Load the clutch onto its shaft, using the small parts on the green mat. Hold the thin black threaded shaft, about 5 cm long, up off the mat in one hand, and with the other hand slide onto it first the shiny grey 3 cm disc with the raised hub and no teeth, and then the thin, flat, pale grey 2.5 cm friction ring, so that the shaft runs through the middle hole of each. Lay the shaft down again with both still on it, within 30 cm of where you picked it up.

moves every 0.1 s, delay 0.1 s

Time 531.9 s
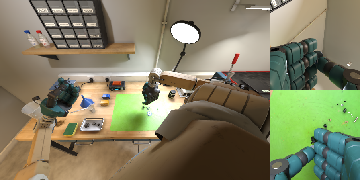C545 R526650372490599506561511421000t500486681i543508684m514508684r486508684l457508684e603577325 L411581336555434550504442419000t500515679i543494683m514494683r486494683l457494683e420604236

R480481501503483503500
R480481501503483503500
R480481501504482503500
R480480501504482503500
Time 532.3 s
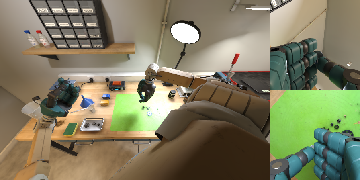C545 R516643373485599507579517441000t500486681i543508684m514508684r486508684l457508684e600577328 L411581336555434550504442419000t500515679i543494683m514494683r486494683l457494683e420604236

R480480500504483502500
R480481501504483502500
R479481501504483503500
R480480500504483503500
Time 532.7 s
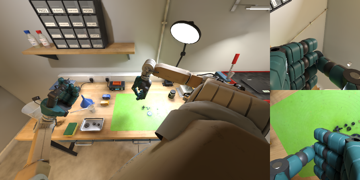C545 R507635374479597508591522466000t500486681i543508684m514508684r486508684l457508684e596577332 L411581336555434550504442419000t500515679i543494683m514494683r486494683l457494683e420604236

R480480500504482503500
R480481500505482504500
R480481500505483504500
R480480499505483503500
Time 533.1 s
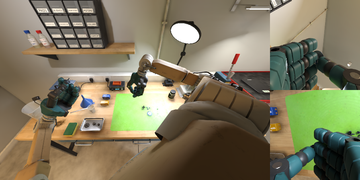C545 R498627375472596508596528493000t500486681i543508684m514508684r486508684l457508684e591577336 L411581336555434550504442419000t500515679i543494683m514494683r486494683l457494683e420604236

R480480499505483503500
R480481499504483504500
R480481499504483504500
R480480498505483504500
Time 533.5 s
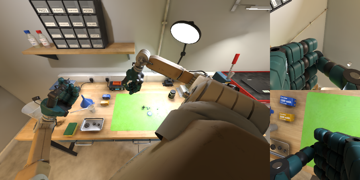C545 R489619375466594506592533521000t500486681i543508684m514508684r486508684l457508684e586578339 L411581336555434550504442419000t500515679i543494683m514494683r486494683l457494683e420604236

R481481498506484504500
R481481498506484504500
R481480497505483504500
R481480497505483504500
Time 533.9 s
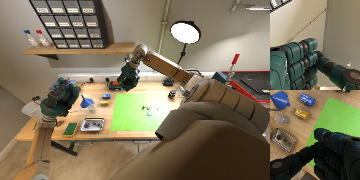C546 R480611375459591504582535546000t500486681i543508684m514508684r486508684l457508684e580579343 L411581336555434550504442419000t500515679i543494683m514494683r486494683l457494683e421604235

R481481497506483504500
R481482497506483505500
R482481496506484505500
R482481495506484505500
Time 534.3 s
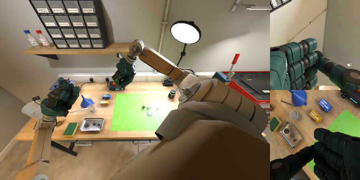C546 R471604374453588500564535569000t500486681i543508684m514508684r486508684l457508684e573579346 L411581336555434550504442419000t500515679i543494683m514494683r486494683l457494683e421604235

R482481495506484504500
R483481495506484504500
R483482494506483505500
R484482494507484505500
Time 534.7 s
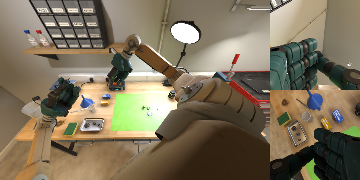C546 R463596373448585495542531585000t500486681i543508684m514508684r486508684l457508684e565580348 L411581336555434550504442419000t500515679i543494683m514494683r486494683l457494683e421605235

R484481494507484505500
R484481493506484505500
R485482493506484505500
R485482493507484506500
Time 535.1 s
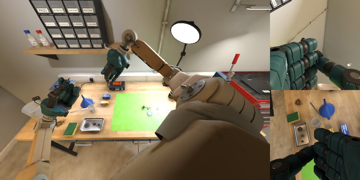C546 R456589371443582489517524596000t500486681i543508684m514508684r486508684l457508684e558579351 L411581336555434550504442419000t500515679i543494683m514494683r486494683l457494683e421605235

R485482492507484506500
R486483492507484506500
R486483492507484506500
R487483491507485506500
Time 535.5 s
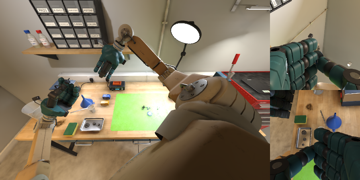C546 R449582368440578483490514599000t500486681i543508684m514508684r486508684l457508684e551579352 L411581336555434550504442419000t500515679i543494683m514494683r486494683l457494683e421605235

R488483491507485506500
R488483491508484506500
R488483490508484506500
R488483490507485506500
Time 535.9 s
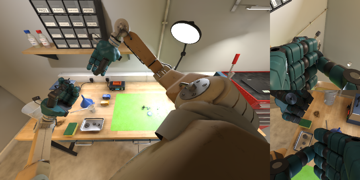C546 R444575365438575477466501594000t500486681i543508684m514508684r486508684l457508684e544577354 L411581336555434550504442419000t500515679i543494683m514494683r486494683l457494683e421605235

R489483490507485506500
R490484489507485507500
R490484489508485507500
R491484489508485507500
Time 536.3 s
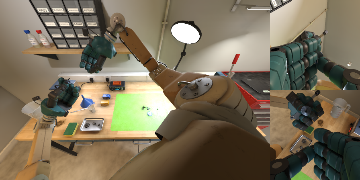C546 R439569361437571470446487583000t500486681i543508684m514508684r486508684l457508684e537576354 L412581336555434550504442419000t500515679i543494683m514494683r486494683l457494683e421605235

R491484488508485507500
R491484488508486507500
R492484488508486507500
R493486488507486507500
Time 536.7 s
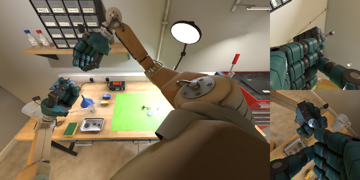C546 R435562356437569464431471566000t500486681i543508684m514508684r486508684l457508684e531574355 L412581336555434550504442419000t500515679i543494683m514494683r486494683l457494683e421605235

R492488487507487507500
R491491487506489506500
R491496488505491504500
R490501489503494503500
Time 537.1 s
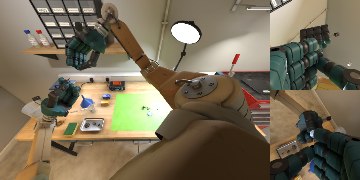C546 R431558352438566459423458549000t500486681i543508684m514508684r486508684l457508684e525572355 L412581336555434550504442419000t500515679i543494683m514494683r486494683l457494683e422605235

R490503490502496502500
R491505490
R492506492
R494505494
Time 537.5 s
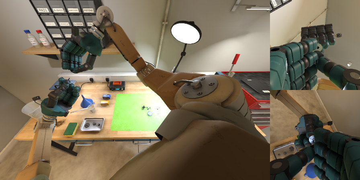C546 R427561348438566457422455543000t500486681i543508684m514508684r486508684l457508684e520575352 L412581336555434550504442419000t500515679i543494683m514494683r486494683l457494683e422605235

R497502496
R499500497
R500499497
hold
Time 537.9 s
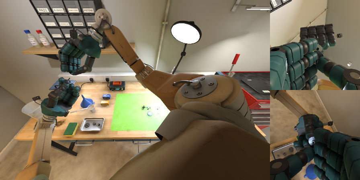C546 R425562347438566457422455543000t500486681i543508684m514508684r486508684l457508684e518577351 L412581336555434550504442419000t500515679i543494683m514494683r486494683l457494683e422605235

hold
R499500496
R498503494
R497505493
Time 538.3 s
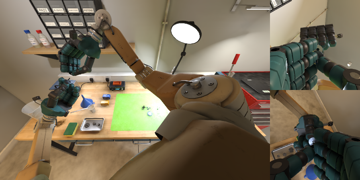C546 R425563346438566457422455543000t500486681i543508684m514508684r486508684l457508684e518577351 L412581336555434550504442419000t500515679i543494683m514494683r486494683l457494683e422605235

R496506493
R496504494
R497501495
R499500497
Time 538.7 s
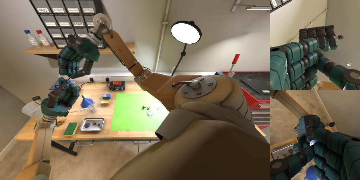C545 R423566345438566457422455543000t500486681i543508684m514508684r486508684l457508684e517580349 L412581336555434550504442419000t500515679i543494683m514494683r486494683l457494683e422605235

R500499498
hold
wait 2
R499499497
R498500496
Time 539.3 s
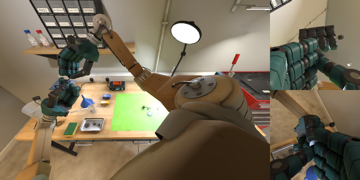C546 R423566344438566457422455543000t500486681i543508684m514508684r486508684l457508684e516580349 L412581336555434550504442419000t500515679i543494683m514494683r486494683l457494683e422605235

hold
R499500497
R499500497
hold
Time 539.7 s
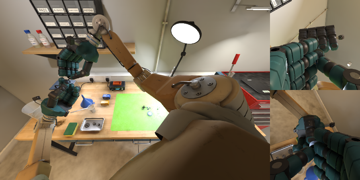C545 R422567344438566457422455543000t500486681i543508684m514508684r486508684l457508684e515581348 L412581336555434550504442419000t500515679i543494683m514494683r486494683l457494683e422605235

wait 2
R500499498
R499499497
R499500497
R499500497
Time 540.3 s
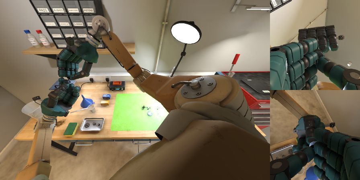C545 R422567344438566457422455544000t500486681i543508684m514508684r486508684l457508684e515582348 L412581336555434550504442419000t500515679i543494683m514494683r486494683l457494683e422605235

hold
hold
R500498498
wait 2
R500499497
R499499497
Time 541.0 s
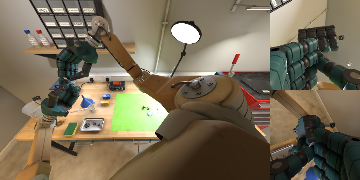C545 R421568343438566457422455543000t500486681i543508684m514508684r486508684l457508684e515582347 L412581336555434550504442419000t500515679i543494683m514494683r486494683l457494683e422605235

R499499497
R499499497
hold
hold
